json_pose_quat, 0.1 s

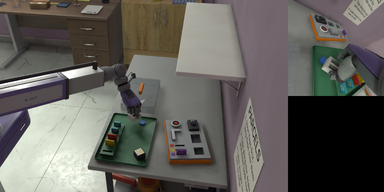R 548 424 73, -1 0 -100, 75 -66 -1, 18, tips 15 18 122, 16 70 123, 7 32 72, -8 28 65, -17 31 57. Base. Camera 752 -658 997, -12 80 -59, 99 15 0
{"arm": {"position": [0.548, 0.424, 0.073], "rotation": [0.003, -0.912, -0.410, 0.004], "gripper": 0.018, "thumb": [0.015, 0.018, 0.122], "index": [0.016, 0.070, 0.123], "middle": [0.007, 0.032, 0.072], "ring": [-0.008, 0.028, 0.065], "little": [-0.017, 0.031, 0.057]}, "base": [0.000, 0.000, 0.000]}

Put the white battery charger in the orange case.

{"arm": {"position": [0.605, 0.408, 0.079], "rotation": [-0.001, -0.873, -0.488, 0.001], "gripper": 0.003, "thumb": [0.017, 0.038, 0.117], "index": [0.018, 0.050, 0.119], "middle": [0.007, 0.033, 0.070], "ring": [-0.008, 0.029, 0.063], "little": [-0.017, 0.032, 0.057]}}
